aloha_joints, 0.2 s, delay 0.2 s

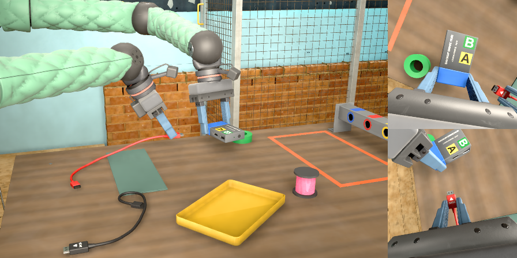R joints 81 28 -88 103 -120 66 -136, 819 70 60, 41 29 -87, 58 -81 0, 19. L joints 86 39 -92 89 83 -72 14, 910 161 54, 19 -14 -97, -61 -79 0, 60. Torso joints 642. Camera 1228 -874 403, -33 89 -31, 94 34 0
[1.495, 0.674, -1.598, 1.557, 1.442, -1.254, 0.240, 0.54, 1.408, 0.492, -1.542, 1.804, -2.087, 1.158, -2.375, 0.17, 0.642]

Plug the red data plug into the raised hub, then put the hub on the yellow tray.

[1.536, 0.686, -1.586, 1.619, 1.486, -1.292, 0.183, 0.45, 1.453, 0.516, -1.510, 1.732, -1.917, 1.109, -2.670, 0.01, 0.641]
